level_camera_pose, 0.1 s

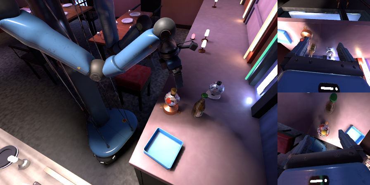R 141 416 455, 30 96 -2, 16 -7 -99, 94. L 86 472 639, 34 91 -23, 56 0 83, 94. Base. Camera 659, -4 74 67, 100 5 0
R535604364530596498516493401094 L521618410534591477556500583094 B500500500

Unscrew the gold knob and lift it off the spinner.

R535605364528596498516494401094 L522618409534591477556500583094
